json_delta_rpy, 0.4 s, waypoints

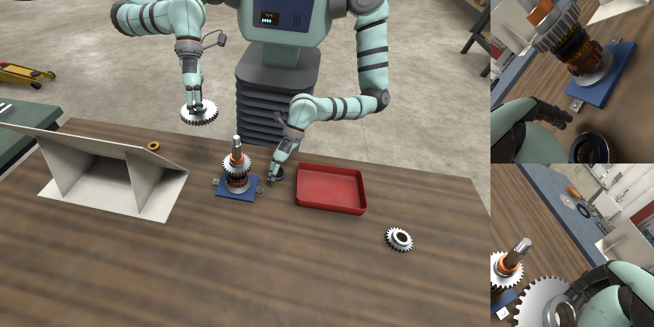R 483 -136 257, 0 0 -100, 97 26 0, 35, tips 13 14 105, 19 63 105, 3 62 105. L 448 90 32, 0 0 -100, -97 26 0, 81, tips 13 10 103, 18 -89 104, 4 -90 105. Base. Camera 950 115 625, -63 -17 -76, -27 96 1

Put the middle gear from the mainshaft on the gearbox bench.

{"right": {"position": {"x": -35.0, "y": -88.5, "z": -71.0}, "rotation": {"roll": -0.1, "pitch": 0.3, "yaw": -0.1}, "grip": 0.25, "thumb": {"thumb_x": 3.9, "thumb_y": 36.0, "thumb_z": -13.3}, "index": {"index_x": -1.5, "index_y": -24.6, "index_z": -8.0}, "middle": {"middle_x": 0.9, "middle_y": -12.9, "middle_z": -4.3}}, "left": {"position": {"x": 53.8, "y": -19.3, "z": 87.4}, "rotation": {"roll": -13.3, "pitch": 3.7, "yaw": -0.7}, "thumb": {"thumb_x": 0.1, "thumb_y": 0.0, "thumb_z": 0.1}, "index": {"index_x": -0.1, "index_y": 0.7, "index_z": 0.2}, "middle": {"middle_x": 0.1, "middle_y": -0.2, "middle_z": 0.0}}, "base": {"forward": -0.1, "left": 0.1, "turn_left": 0.0}}
